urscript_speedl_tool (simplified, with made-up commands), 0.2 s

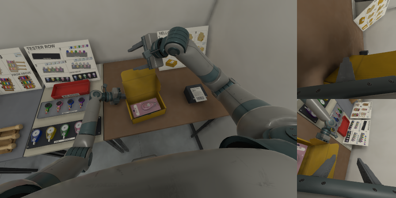R -74 401 478, -65 63 43, -25 -71 66, 78. L -99 718 470, 85 42 31, 40 -91 15, 0. Base. Head -12 58. Camera 763, 0 85 53, 100 0 0

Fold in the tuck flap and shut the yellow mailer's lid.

right: speedl(in_tool([-0.016, 0.101, 0.091, -0.59, 0.18, -0.35]), a=5)
right: rq_move(100)
left: speedl(in_tool([0.000, 0.000, 0.000, 0.00, 0.00, 0.00]), a=5)
left: rq_move(255)
set_base([0.000, 0.000, 0.00])
set_head([0.00, 0.00])
